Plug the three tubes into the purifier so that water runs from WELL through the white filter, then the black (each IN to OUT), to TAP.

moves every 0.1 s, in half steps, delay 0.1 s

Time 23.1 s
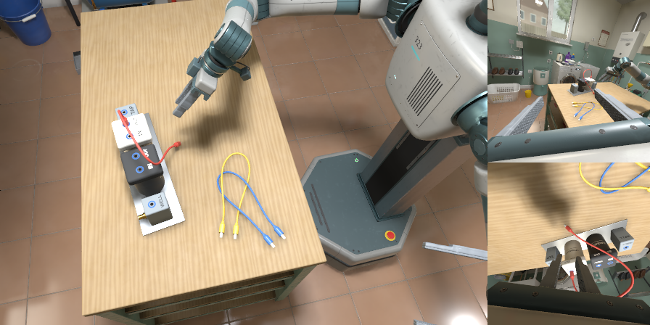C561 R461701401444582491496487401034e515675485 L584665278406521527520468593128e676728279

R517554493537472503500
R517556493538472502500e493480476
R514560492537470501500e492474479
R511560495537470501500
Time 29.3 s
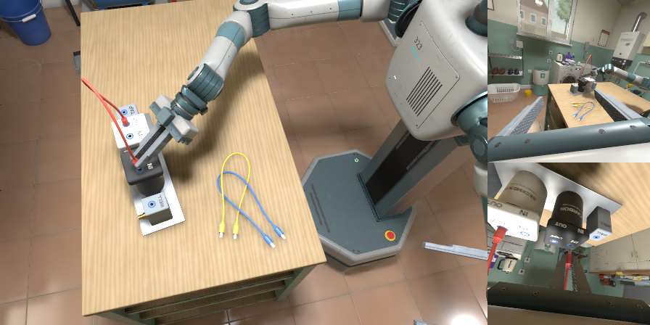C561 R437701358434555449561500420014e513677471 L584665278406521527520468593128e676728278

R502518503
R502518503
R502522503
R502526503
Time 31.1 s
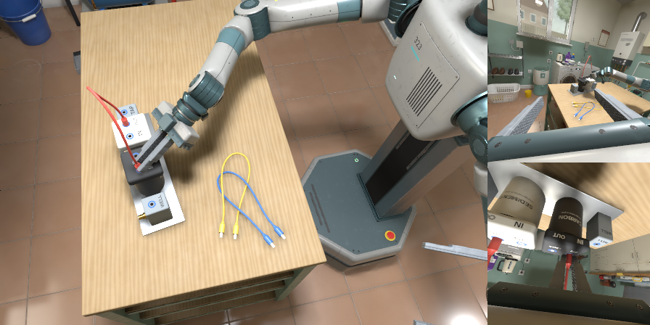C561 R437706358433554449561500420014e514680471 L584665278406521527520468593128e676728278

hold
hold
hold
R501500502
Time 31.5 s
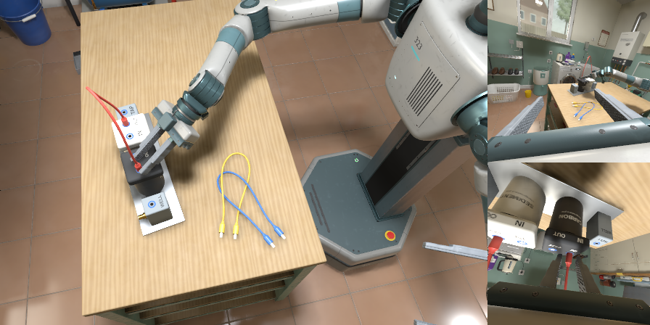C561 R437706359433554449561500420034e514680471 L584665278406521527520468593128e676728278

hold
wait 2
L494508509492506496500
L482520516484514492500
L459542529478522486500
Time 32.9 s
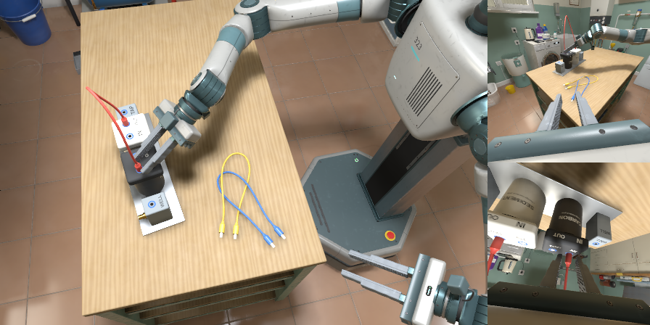C561 R439705360433555449561500420034e514680472 L559693294425547547548490587034e667724271

R585476540507480495500 L423592557481528491500
R597490519511470495500 L425592556481526491500
R603508496514464492500e500478534 L423594554484526492500e421502492
R602526471514460492500e498482511 L425594553484526492500e414510503
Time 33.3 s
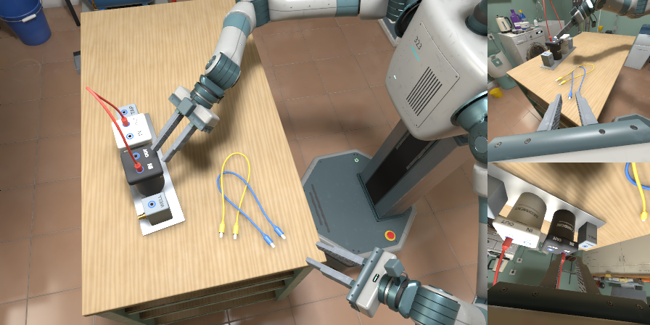C561 R453702365441558444569502428034e515678483 L545709304436556553562496579034e658722268

R600536458513458491500 L428594554485528493500e409516510
R598546448511456492500 L435588551487526495500e416518516
R597550443510456493500 L446580545488524496500e427518518
R594556438510456493500 L461564538490518497500e442518519
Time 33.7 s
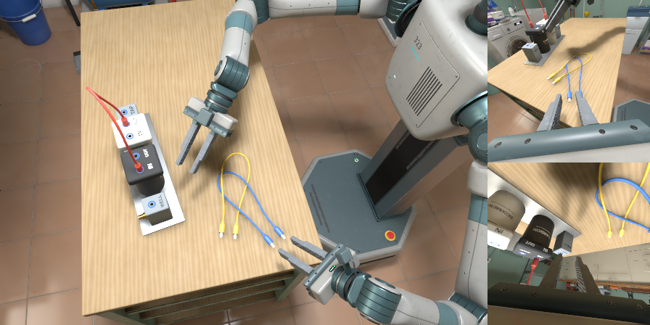C561 R470709357458565436585503447034e515676484 L533726312448563558574499568034e644724269

R591560435507458493500 L472550530493512497500
R585568430505458494500 L484530519
R576572431504458495500
R561572437502462496500
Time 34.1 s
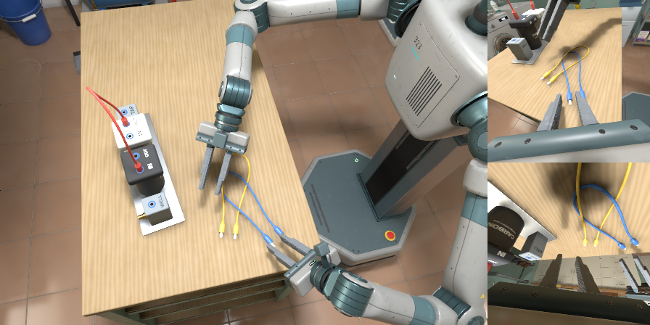C561 R485720345477569431596502470034e514679477 L528734317453566559578500562034e636727272

R547566445502468496500 L502498503
R529558458500478497500
R515546470502486499500
R507528483
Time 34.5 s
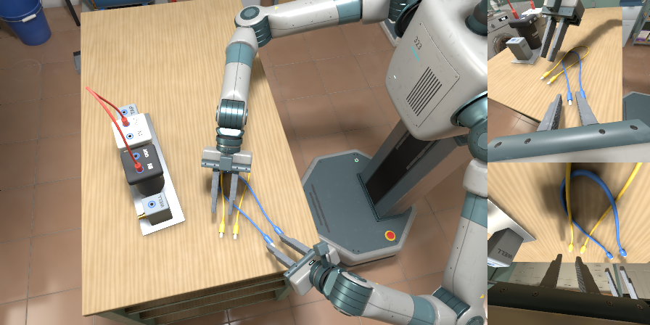C561 R492731336491570429599500488034e515684468 L528734317453566559578500562034e636727272

R503512493
hold
R501498502498500501500
hold
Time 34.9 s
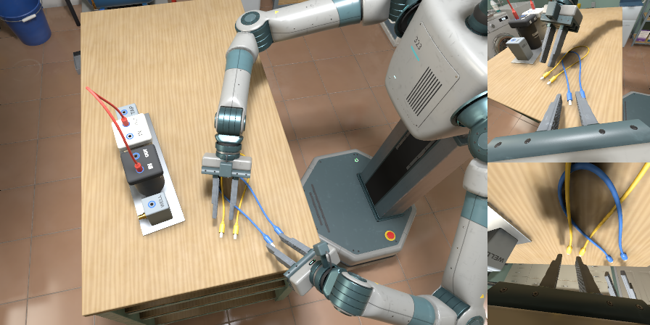C561 R493734334493571430599500490034e516686465 L528734317453566559578500562034e636727272

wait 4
L502496503
hold
hold
hold
R501512494 L496512508
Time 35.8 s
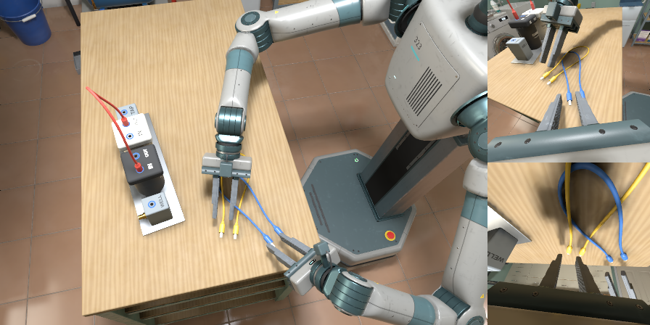C561 R493734334493570429599500490034e516686465 L528734317453566559578500562034e636727272

R499526488502500499500 L490526514499502498500
R500538483 L487538519
R499538481 L485538520
R501534484 L488534518498500501500
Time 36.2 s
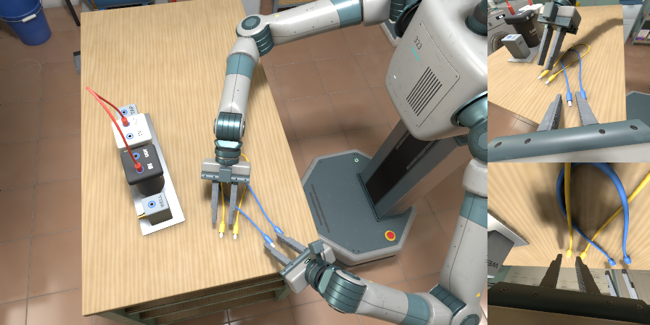C561 R492739332493571430600500490034e517688463 L526739319454566559579499562034e635729273

R502526489 L492526516
R501514494 L497514510
L500506507
hold
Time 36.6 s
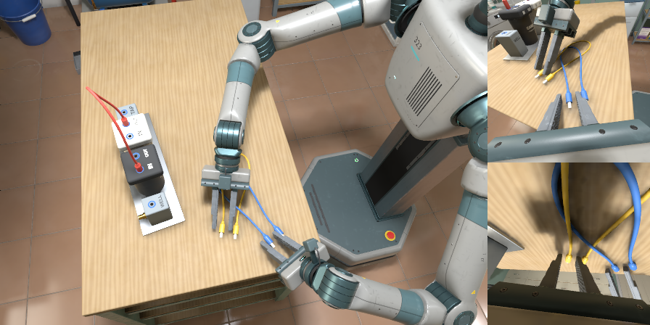C561 R492743329493571430600500490034e518691460 L525743321454566559579500562034e634731276

R503498500500500500466 L501498502500500500466
L501498502
hold
hold
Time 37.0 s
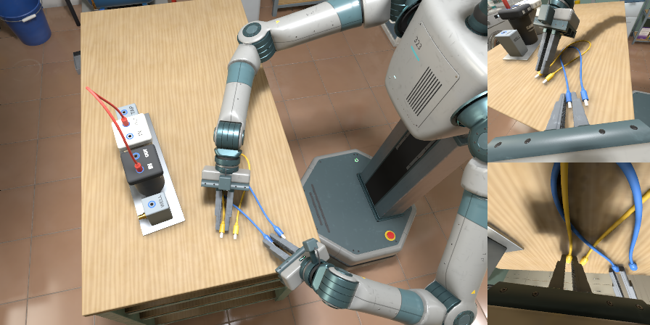C561 R492744329493571430600500490014e518691459 L525743321454566559579500562014e634731276

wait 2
R501476504500500503500
R497452507500498507500
R485428520504494517500
R474416536510488525500
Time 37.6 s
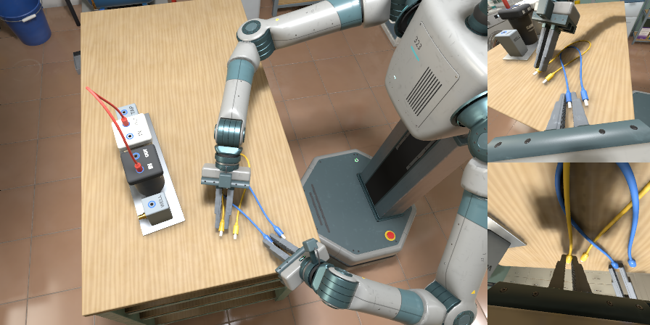C561 R492739330492571430600502491014e517689460 L525744321454566559579500562014e634731276

R458404552511486529500e476416532
R448396561512484531500e477408536
R444392567514484530500e482412540
R441392569514484527500e487420541
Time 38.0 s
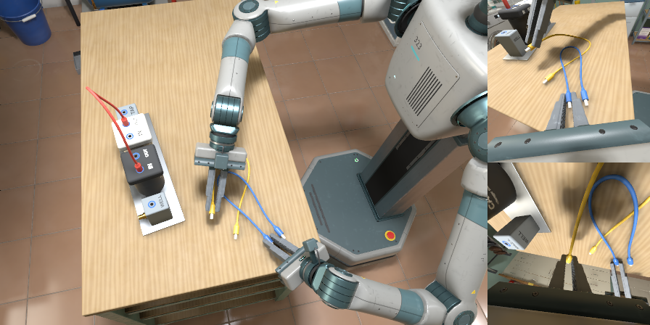C561 R484723338485573434598520499014e513676465 L525743321454566559579500562014e634731276

R441392569514486527500e490420534
R440392567514486527500
R439392566514486527500
R437392567514484527500
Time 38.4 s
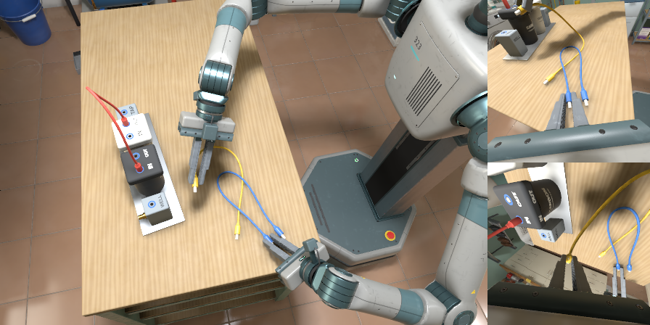C561 R474705349478576438593535510014e511662472 L525743321454566559579500562014e634731276

R435392568517484527500
R434392566518482529500
R433392565519482531500
R432394563520480532500
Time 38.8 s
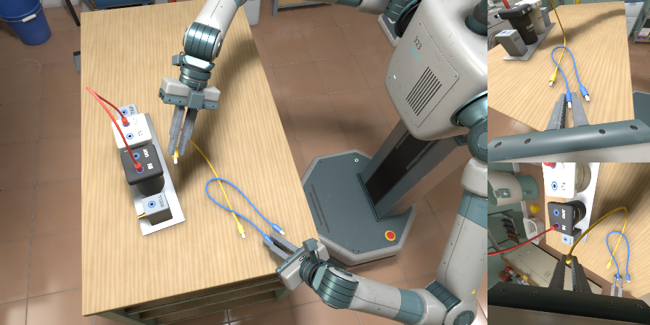C561 R462686361472577443585548523014e512650477 L525743321454566559579500562014e634731276

R433398557523480533500
R435406554526480533500
R441416544529480534500
R445428537529478534500
